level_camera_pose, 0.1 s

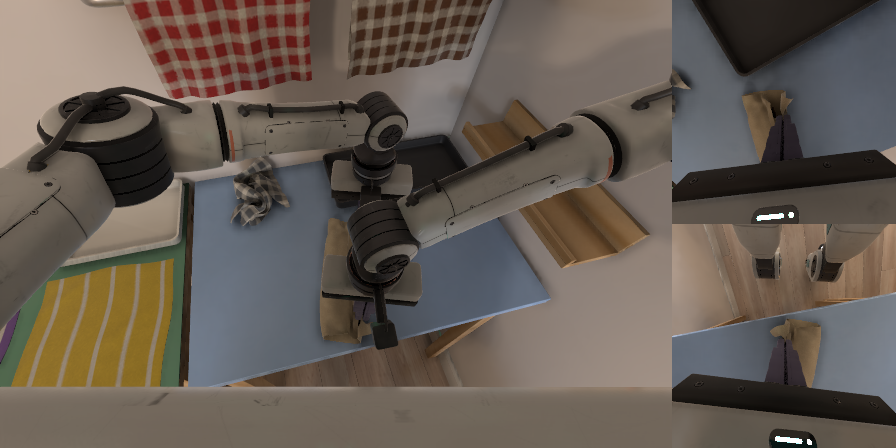R 47 521 166, 0 100 1, -99 0 10, 2. L 59 514 335, 0 100 -2, 100 0 -10, 2. Base. Head 0 56. Camera 573, 0 83 56, 100 0 0
R512630291500600501401500510002 L515628334500600498600500490002 B500500500 E500500

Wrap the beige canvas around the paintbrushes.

R509630292500600501400500508001 L512628334500600498600500492000
